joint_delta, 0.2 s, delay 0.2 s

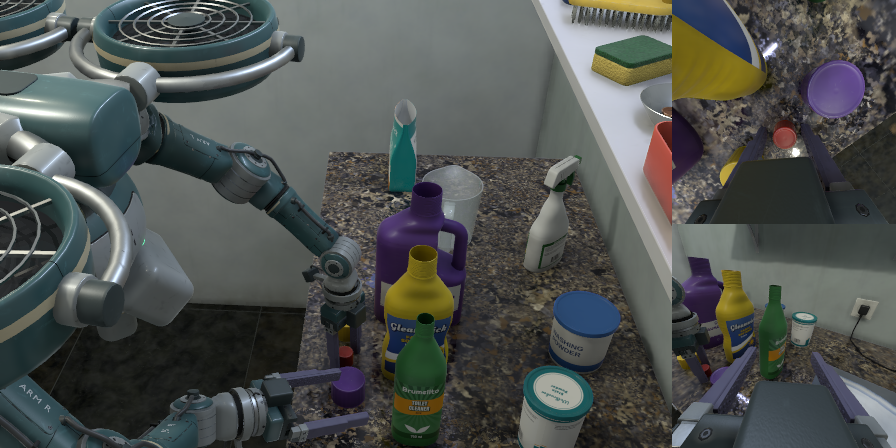R joints 51 13 -115 85 -46 -51 117, 383 91 191, 75 60 -26, 63 -78 0, 80. L joints 39 42 -75 50 75 -48 -18, 328 335 16, 5 -2 -100, -44 -90 0, 50. Torso joints 880. Camera 538 -599 1007, -19 79 -58, 97 24 0

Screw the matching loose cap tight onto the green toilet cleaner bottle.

L500500500500500500500461
